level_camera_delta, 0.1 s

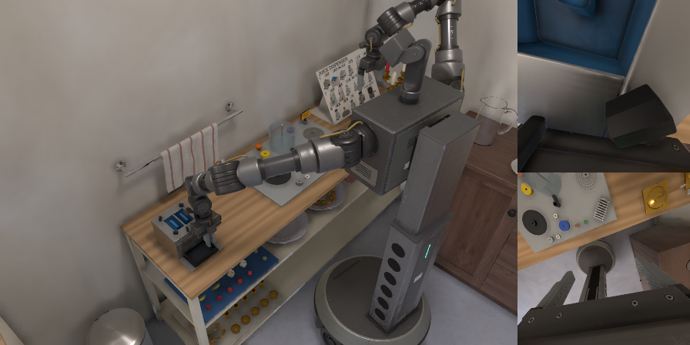R 430 916 1576, 0 100 0, 80 0 59, 110. L -240 1321 1083, 9 99 -9, 72 0 70, 14. Base. Camera 2094, -2 66 75, 100 4 0

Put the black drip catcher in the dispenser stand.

R499500500 L499476501499500499500 B500500500
